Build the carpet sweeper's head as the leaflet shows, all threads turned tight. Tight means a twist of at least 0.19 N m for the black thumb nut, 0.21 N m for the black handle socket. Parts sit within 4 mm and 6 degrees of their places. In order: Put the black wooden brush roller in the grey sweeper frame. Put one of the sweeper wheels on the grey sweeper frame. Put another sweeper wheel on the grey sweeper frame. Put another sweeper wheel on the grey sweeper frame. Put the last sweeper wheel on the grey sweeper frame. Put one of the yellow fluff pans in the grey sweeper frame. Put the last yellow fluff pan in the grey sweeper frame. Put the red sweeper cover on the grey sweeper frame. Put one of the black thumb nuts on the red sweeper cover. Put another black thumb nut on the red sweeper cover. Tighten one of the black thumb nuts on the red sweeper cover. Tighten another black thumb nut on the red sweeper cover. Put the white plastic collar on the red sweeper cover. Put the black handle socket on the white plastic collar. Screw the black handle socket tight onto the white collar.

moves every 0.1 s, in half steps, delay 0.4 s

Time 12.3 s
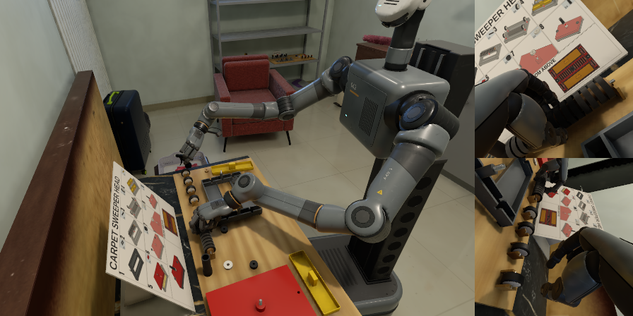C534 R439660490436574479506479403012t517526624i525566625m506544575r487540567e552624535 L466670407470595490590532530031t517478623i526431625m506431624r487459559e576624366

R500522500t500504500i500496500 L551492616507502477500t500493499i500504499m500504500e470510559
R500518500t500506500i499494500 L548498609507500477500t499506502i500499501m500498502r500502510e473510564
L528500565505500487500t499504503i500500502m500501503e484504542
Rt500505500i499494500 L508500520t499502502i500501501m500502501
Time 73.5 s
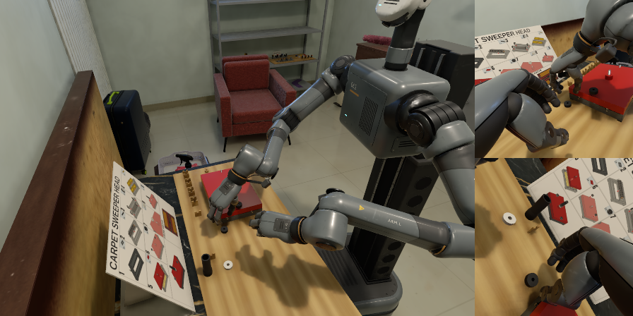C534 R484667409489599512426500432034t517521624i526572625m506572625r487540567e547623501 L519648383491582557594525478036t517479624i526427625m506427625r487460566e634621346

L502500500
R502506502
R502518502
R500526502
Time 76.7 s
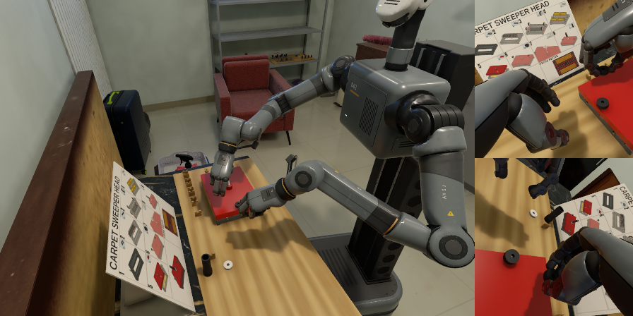C534 R482653435484599503478500402016t517531623i525563625m506563625r487542557e543615531 L508648404487595530596504527039t517481624i526425624m506425625r487460566e613633355

R493500597500434498500 L480566539488474489500t500499500
R493508590500438498500 L491562517493488495500t500495500i500504500m500505500
R493522580500444498500 L497542504t500495500
R496530560500458498500 L500520500t500495500i500504500m500505500
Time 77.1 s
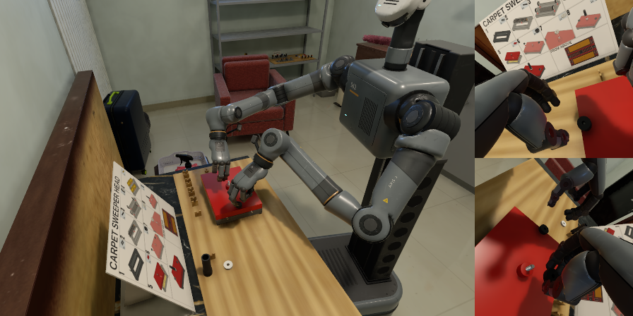C534 R480653459485599494532499405016t517531623i525563625m506563624r486543556e543607541 L497653424497600505573499568039t517481624i526425624m506425625r487460566e579636382

R497528536502476498500 Lt500496500i500504500m500505500
R498520518502488500500 Lt500496500i500504500m500505500
Lt500496500i500504500m500505500
Lt500496500i500504500m500505500
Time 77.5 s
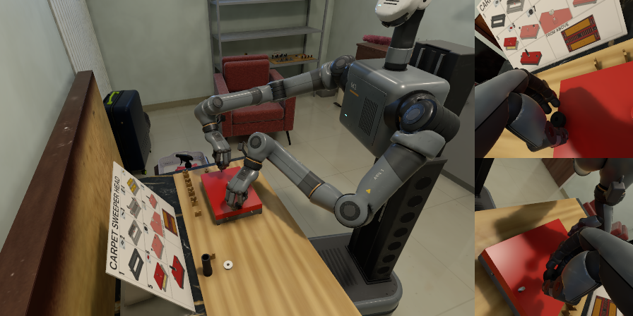C534 R479656476489599488569499428016t517531623i525563625m506563624r486543556e541604540 L495664427500600500567500574031t517477624i526429624m506430625r487460566e578637387

Lt500496500i500504500m500505500
Lt500501500i500504500m500501500
Lt500499499i500499500m500501499
Lt500494498i500501499m500504498
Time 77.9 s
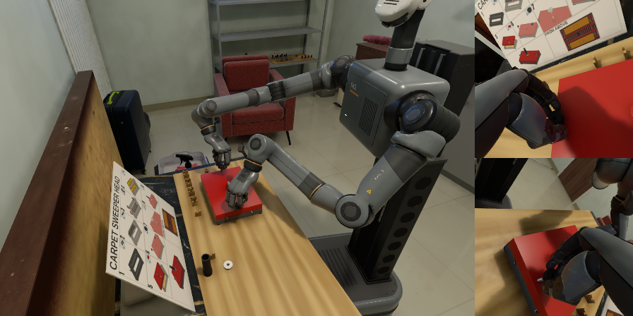C534 R478660480490599487575499434016t517531623i525563625m506563624r486543556e540604538 L495664427500600500567500574021t517472624i525433624m506435625r487460566e578637387

R502504500498500500500 Lt501489497i500503499m500506498r500500497
R502510502494500499500 Lt501488497i500505499m500506498
R501512504 Lm500506498r500500497
R500510502 Lr500500497
R500508500 Lt501491498m500505498r500500497
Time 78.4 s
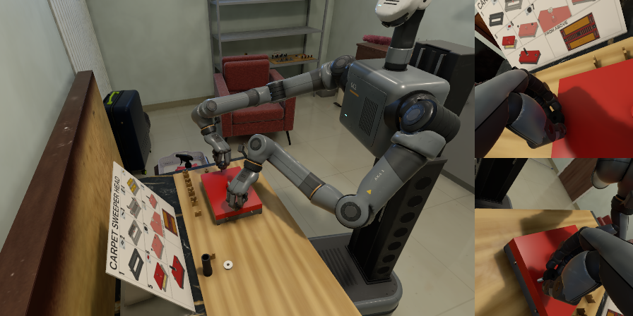C534 R479660480490599487575499434016t517531623i525563625m506563624r486543556e540605539 L495664427500600500567500574017t517470623i525436624m506437625r487460566e578637386

R500508500 Lr500500497
Lt501492498i500503499r500500497
hold
hold
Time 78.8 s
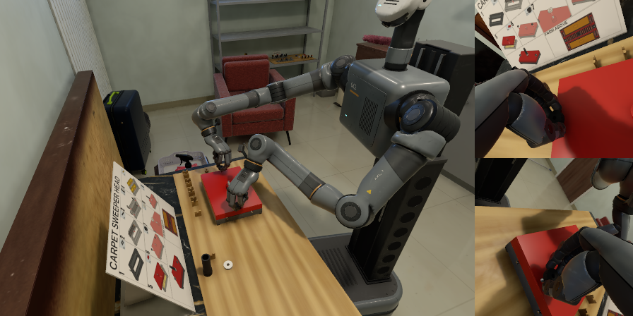C534 R479662480490598485575497434016t517531623i525563625m506563624r486543556e541606538 L495664427500600500567500574016t517470623i525436624m506437625r487460561e578637386

R500506500t502513496 L500500500500548500500t501491498i500504499r500499498e514490448
R500512500500508500500t502514496i499492498 L500502500500598500500t501490498m500506498
R502510498500548500500t502512497i499493498m500494498 L502502498500616500500t501489497i500504499r500499499e536468387
R505502497500592500500t501510497i500495498m500495498 L502502498500618500500t501487497i500505499m500507498r500498499
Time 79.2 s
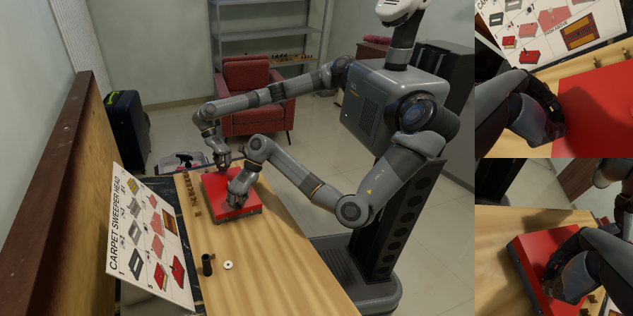C534 R479663480490598485575497434016t517531623i525563625m506563624r486543556e541606538 L495664427500600500567500574016t517470623i525436624m506437625r487460559e578637386

R505502497500610500500t501512497i500494498 L502502498500614500500t501486496i500506498m500507497
R504502499500610500500t502515496i499493498m500494498e568512579 L502502498500610500500t501486496m500508497
R503502496500604500500m500493498 L502502498502604500500t500486496
R503502496498598502500i499492498m500492497 L500502498502598498500
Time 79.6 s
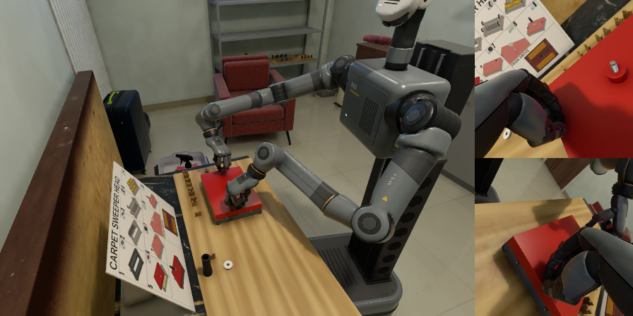C534 R479664480486599490548498412016t517530623i525563624m506563624r486543556e547609547 L495664427500600499600500505015t518469623i525436624m506438625r487458557e584630365

R503502494498596502500 L500502498500596498500
R501502494498598502500e540560485 L500502498500598498500
R501502494500602502500 L500502498500602498500
R499502494500610502500 L500502500500610498500
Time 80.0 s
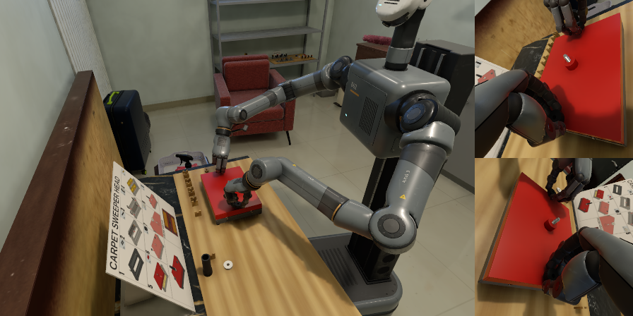C534 R479664480484599503473499404016t517531623i525563625m506563625r486543556e559612559 L496664427499600499575500433015t517469623i525436624m506438625r486457556e582617353

R499502494500616500500 L500502500500616498500
R497500495500620500500 L500502500502618498500
R497500495502620500500 L500502502500614498500t501490497i500505499m500506497
R496500497502620500500e464518381 L500502502500588500500t500496499i500502500m500502499
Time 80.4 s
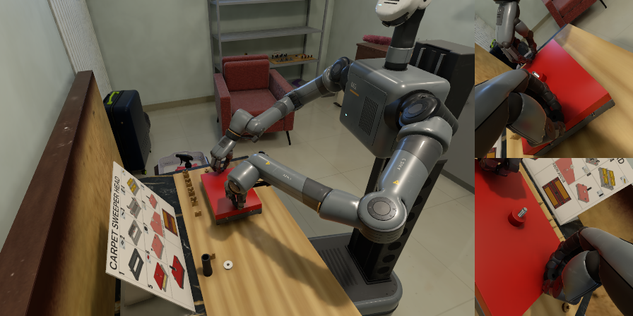C534 R479664479490599513414498448016t517531623i525563625m506563625r486543556e565626552 L496664427499600499508499400015t517469623i525436624m506438625r486457556e570607356

R496500497502614500500t502511497i500494498m500494498 L502502502500552500500t500500499i500499500m500499500
R498500498504590501500t501504499i500498499m500498499 L502502500498486500500t500501500i500498500m500498501
R501500496502552500500t500499500i500501500m500501500 L502502500498424500500i500497500m500497500
R502500498500486502500t500499500i500501500m500501500 L502500498500394500500t500501500i500497500m500497500
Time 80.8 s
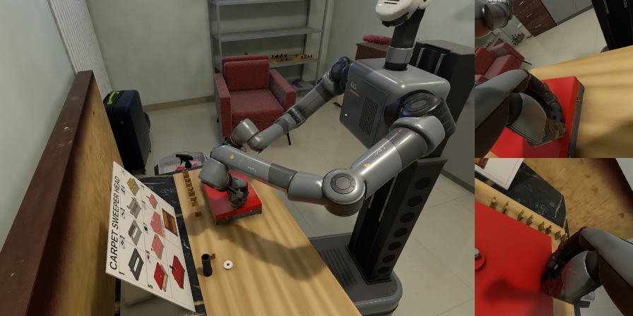C534 R478664479504599515406499534016t517531623i525563625m506563624r486543556e561634529 L495664427499600501435500424016t517470624i525437624m506438624r486457556e555603373

R504500499497426504500t500498500i500502500m500501500e524508584 L502498498500390502500t500502500i500497500m500496500e572518414
R508500502496398501500t500497500i500502500m500502500 L502498502500392502500i500499500
R507500504494394501500t500496500i500504500m500504500 L501500504500394502500t500501500i500501500
R504500503494396499500m500503499 L502500502502394502500t500501500i500501500m500498500r500501503e568538466
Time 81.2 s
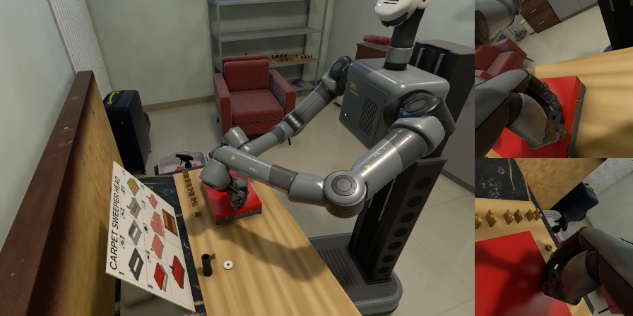C534 R478664479510599513427499568019t516530623i525565625m506565625r486543556e557633516 L495665427500600500459500409021t517473624i525434624m506436625r486457556e559605369

R502500502494398499500 L502498502504396503500i500500501m500499500r500502506e565558488
R501500504493396496500m500500499r500499505 L500496502502394502500r500503506
R501498506493394496500i500499500m500499500r500497506 L499496504500392502500i500499500r500501505
R499500506495394495500t500499500r500498507 L497496506499392504500
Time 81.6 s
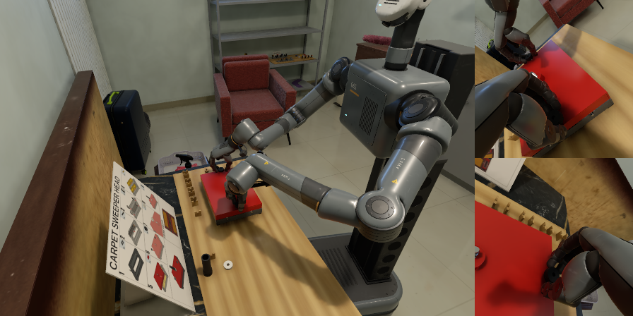C534 R479665479498599513400499491026t516526624i526569625m506569625r486543556e565632541 L496665427500600499545499411024t517474624i525433624m506432625r486457557e577611352

R495500505495396493500r500499505 L497496504501392504500r500500502
R495498505497398493500 L498498502501394504500r500500502
R495498503497398493500 L496498499500394502500t500499500m500501500r500500503
R496498501498394491500r500500501 L496496501498392502500t500495500i500504500m500506500r500500502
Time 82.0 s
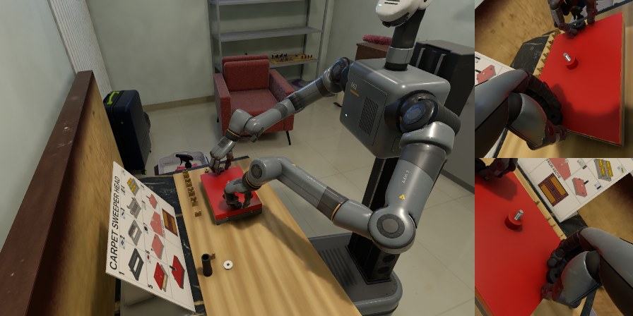C534 R480665479493600505436500423027t516526623i525569625m506569624r487540562e563620556 L496665427501600499595499469026t517474624i525432624m506431625r487459564e585624358

R496498499500392492500r500500502 L498496502498392502500
R498498498501390494500t500505500i500495500m500496500r500500501 L500496502498418502500t500496500i500504500m500506500
R500498498503390494500 L500498500498462502500t500496500i500504500m500500499
R501496496505418495500i500495500m500496500 L500498500500490502500t500496500i500499500
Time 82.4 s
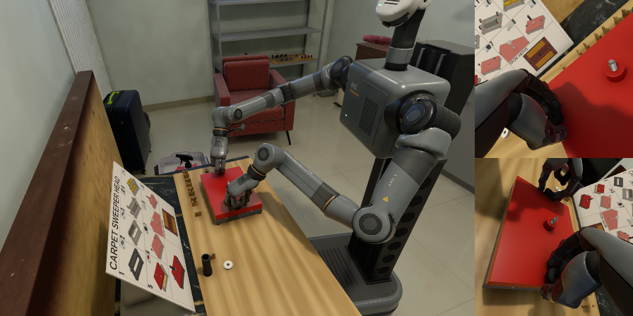C534 R479665480495600500507500400027t516525623i525568625m506568624r487540565e551611551 L496665427501600501589499545023t517473624i525433624m506433625r487459566e582635376

R503496496505462497500t500499500i500495500m500496500 Lt500496499i500501500m500505498
Ri500497500m500496500 Lt501492497i500503499m500508498r500500497
Ri500500499m500496501 Lt501490497i500506499m500508498
Rm500498500 L500498500t501490497r500500497
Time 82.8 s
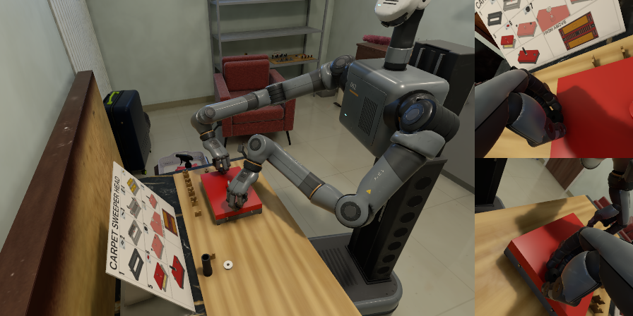C534 R478665480499600498572500431020t517528624i525564625m506564624r487540567e537604531 L495665427501600501567499574018t517470624i525436625m506434625r487460567e579637387

Rt501508499i500496499m500498499 Lt501489497r500500497
Rt501513497i499493499m500496497r500500497 Li500505498r500500497
Rt501509498i500495499m500498498 L500496500r500500497
Rt501510498i500495499m500497499r500500497
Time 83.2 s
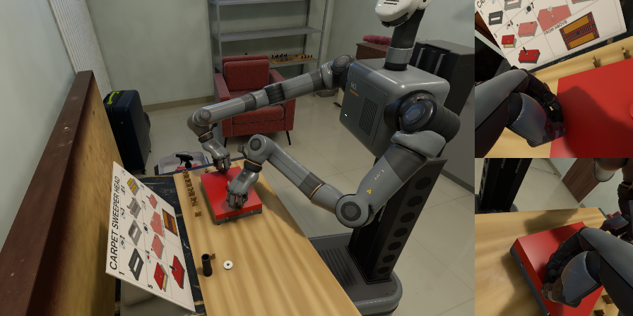C534 R479665480499600499575500434020t516526624i525562624m506561625r487540567e537604529 L495665427500600501567499574016t517469623i525437625m506436625r487459564e579637387

Rt501511497m500496498r500500497 Lr500499497
R500498500t501512497i500494498m500495498r500500497
Rr500500497 Lr500499498
R500498500500512500500t502512497i499493498r500500497 L500496500500510500500t502486496i500506499m500508498r500499498e499494484
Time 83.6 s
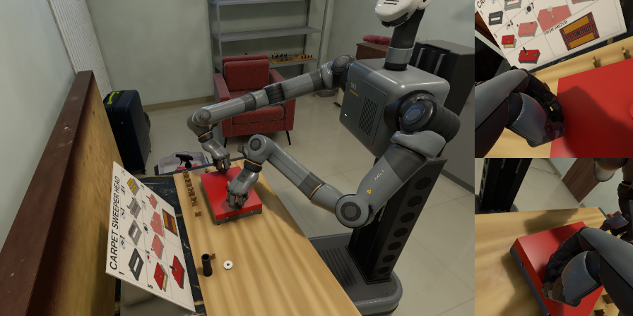C534 R479665480499600499575500434018t516527624i525561624m506561624r487540564e537604529 L495665427500600501567499574016t517469623i525437624m506436625r487459560e579637387

R500500500500554500500 L500496498500554500500t502485495m500508497e514488442
R502500500500596500500t502513497r500501498 L502496498500596500500i499506498r500499499
R504498501500614500500r500501498 L506498501500614500500i499507497e535470393
R502498500500616500500t502515496i499492498m500494498 L504498501500616500500m500508497
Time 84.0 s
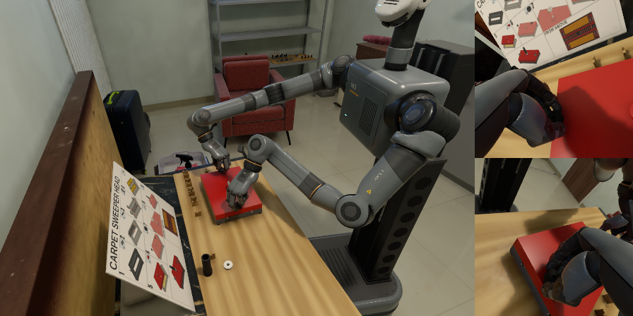C534 R478665480500600500574500433017t516528624i525561624m506561624r487540560e537604529 L495665427500600501567499574016t517469623i525437624m506436625r487458558e579637387

R502500500500614500500t502516495i499491497m500493497r500501499 L502496498502614500500
R502500500498610502500e572540551 L502496498502610500500
R502500500498608502500t503515496r500502499 L502498498502608500500
R502500500500608502500e553556502 L502498498502608500500
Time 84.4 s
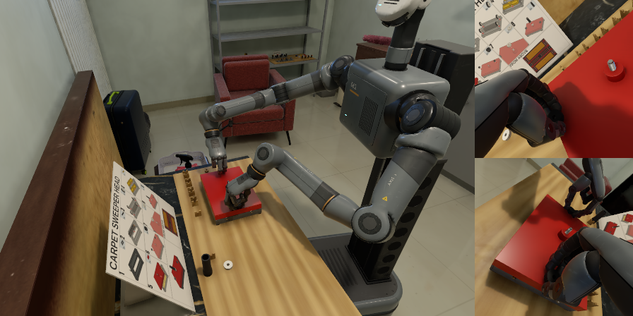C534 R479665479500600501515501401017t516528624i525561625m506561624r487541558e546609545 L496665427501600499599499514015t518468623i525436624m506437625r486457556e583633371

R500500498502606502500 L500498498502606500500
R500498498500604502500 L498498498502604498500
R500500498500606502500 L498498498500606498500
R498500500502612500500 L500498500500612498500t499486496
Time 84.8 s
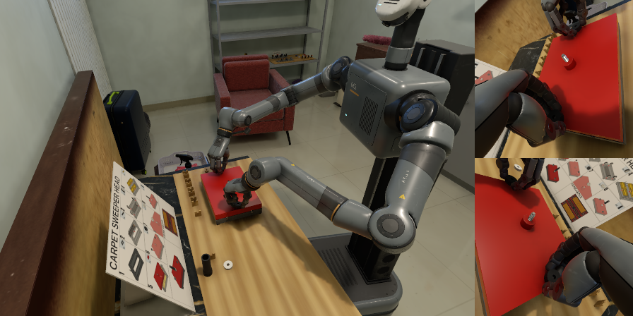C534 R479665479501600500438501421017t516528623i525561625m506561624r486543556e560616556 L496664427500600499578499437015t518468623i525436624m506437625r486457556e584620355

R498498500502618500500 L500498500500616498500
R498498500502620500500 L500498502502618498500
R500498498502606500500t502509498i500495499m500496499e469512398 L500496502500606498500t500492498i500504499m500505498
R503498496502578500500t500501500i500499500m500499500 L500496502500580498500t501499500i500501500m500501500
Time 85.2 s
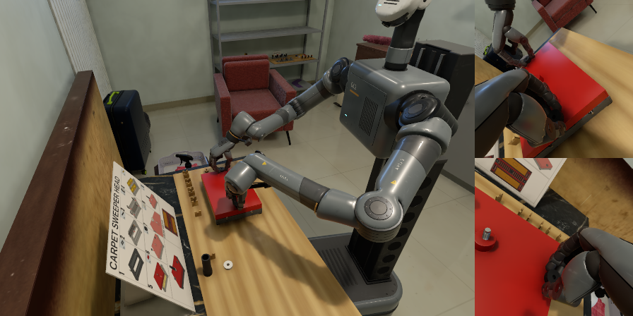C534 R479665479501600499400501499017t516528624i525561625m506561624r486543556e566632544 L496665427499600499500499400015t518468623i525437624m506437625r486457556e569608358

R503498496502526498500t500499500i500501500m500501500 L502496502500528498500t501501500i500499500m500499500
R502498498502458498500t500498500i500502500m500501500 L504498503498458500500t500501500i500498500m500498500
R504500499502410500500t500498500i500502500m500501499 L504498501498410500500t499501500i500498500m500497500
R504500499500394500500t500497500i500503500m500502500e525480603 L504498501500394500500t500501499i500497500m500497500
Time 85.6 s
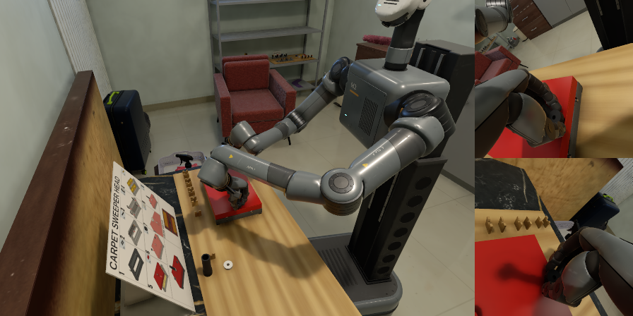C534 R478665479500600499426501567018t516527624i525561625m506562625r486543556e562636524 L495665427499600501433500426016t518470624i525436624m506437625r486457556e555604374

R504500501500392500500i500503500m500504500 L504500501502392500500t500502499m500497500
R502500502500390500500t500499500 L502502500502390500500i500499500
R502500502498392500500t501500500i500504500r500498504 L500502500500392500500m500498500r500501503
R502500502498396500500t501501500m500501500r500497506 L502500502500398500500r500501505
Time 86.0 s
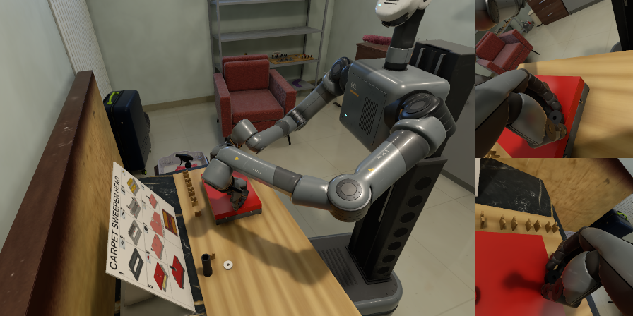C534 R478665479501600500402501522023t516525624i525564625m506565625r486543556e565634538 L496664427499600499477499403022t517472624i525434624m506434625r486457556e564607363

R500500502498400500500m500501500r500498507 L503500505502400502500t500501500i500499500m500499499r500501505
R497500504498400500500r500499506 L501500504502398502500m500500499r500501505
R497500504500398500500r500500504 L500502502502396502500t499501501r500501505
R498498502500394498500 L498502500500394500500r500501504
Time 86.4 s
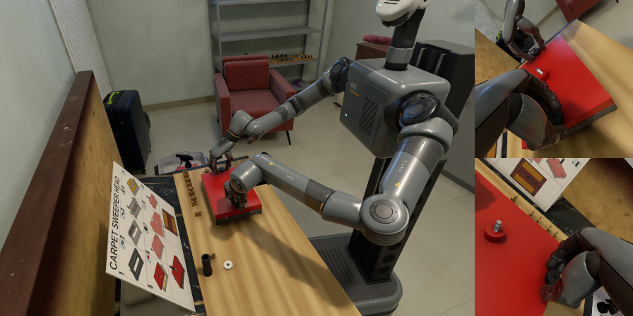C534 R479665479500600500411501454027t516524624i525567625m506568625r487542558e566627551 L496664426500600499545499411025t517474623i525433624m506431625r487458558e575610353

R500498500498390498500r500500501 L498502500498390500500
R500500500498390498500r500500501 L498502500498388502500r500500501
R500500500498390498500t500504500i500496500m500496500 L498502502498390502500t500496500i500502500m500503500r500500501
R500498500500390498500t500506500i499494500m500495500 L500500500498390500500t500494499i500504500m500504500e464532601
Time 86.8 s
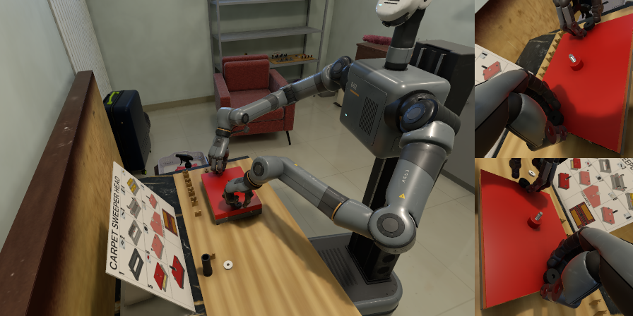C534 R479665480499600501467501406027t517525624i525569625m506568625r487540565e558615556 L496664427500600501594500466027t517475623i525432624m506431624r487459565e584620354

R500498498500400498500m500495500 L500500500498400500500t500495499m500504500
R500498498500440498500t500502500i499494500m500494500 L502500500498440500500t500495500i500504500m500505500
R502498498500478498500t500500499i500499500m500494500 L502500500496478499500t500501500i500504500m500505500
Rm500494499 L502500500t501500500i500499500m500501500
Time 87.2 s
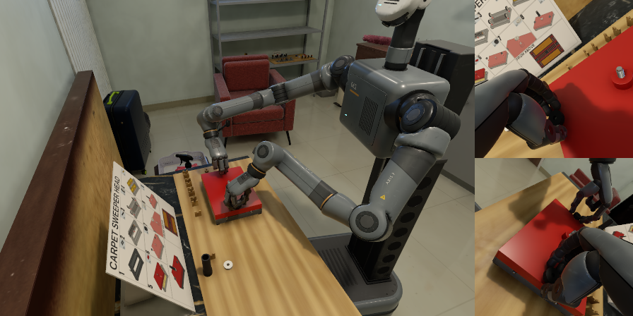C534 R479665480499600499546500411024t517527624i525567625m506566625r487540566e544609542 L495664427500600502589499545024t517473624i525433624m506433624r487460566e582632371

Rt501507499i500495499m500499499 Lt501494498i500502499m500502498r500500499
R500498502502500500500t501514497i499492498m500498498r500500497 Lt501487496i500504498m500504497r500500497
Rt501515497m500497498 Lt501485495i499507498m500506497
Rm500495498r500500497 L502500500t501487496r500500497
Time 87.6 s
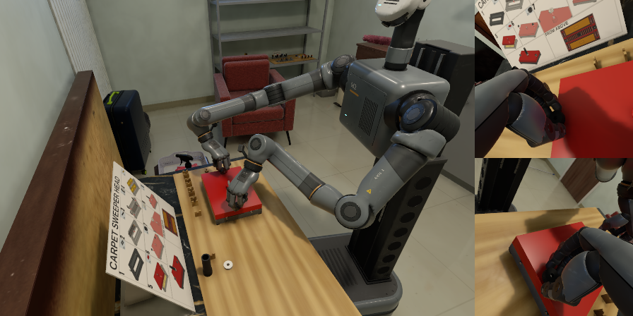C534 R479665479500600498575499434019t517527624i525564625m506560625r487540566e537604529 L495664427499600501567500574018t516471624i525436625m506437625r487460567e577635384

Ri499492498r500500497 L502502500m500506498r500500497
Rt502513497r500500497 Lr500500497
Rr500500497 Lr500500497
hold
